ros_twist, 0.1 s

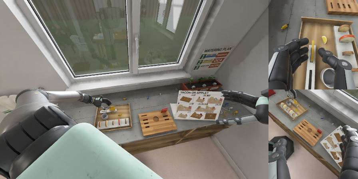R 514 -184 1295, 21 72 -66, 98 -10 19, 126, tips 0 -75 145, 23 74 147, 0 74 147, -23 74 147. L 418 517 886, 49 -60 -64, -78 -63 0, 22, tips 0 20 145, 23 -19 147, 0 -19 147, -23 -19 147. Base. Head 31 46. Camera 122 43 1635, 59 36 -72, 52 -85 0

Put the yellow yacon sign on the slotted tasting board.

right_twist: {linear: {x: 0.000, y: 0.000, z: 0.000}, angular: {x: 0.00, y: 0.00, z: 0.00}}
right_gripper: {position: 0.126}
right_thumb: {thumb_x: 0.000, thumb_y: 0.000, thumb_z: 0.000}
right_index: {index_x: 0.000, index_y: 0.000, index_z: 0.000}
right_middle: {middle_x: 0.000, middle_y: 0.000, middle_z: 0.000}
right_ring: {ring_x: 0.000, ring_y: 0.000, ring_z: 0.000}
left_twist: {linear: {x: 0.009, y: 0.005, z: -0.104}, angular: {x: 0.00, y: 0.00, z: 0.00}}
left_gripper: {position: 0.022}
left_thumb: {thumb_x: 0.000, thumb_y: 0.000, thumb_z: 0.000}
left_index: {index_x: 0.000, index_y: 0.000, index_z: 0.000}
left_middle: {middle_x: 0.000, middle_y: 0.000, middle_z: 0.000}
left_ring: {ring_x: 0.000, ring_y: 0.000, ring_z: 0.000}
cmd_vel: {linear: {x: 0.000, y: 0.000}, angular: {z: 0.00}}
head: {pan: 0.00, tilt: 0.00}
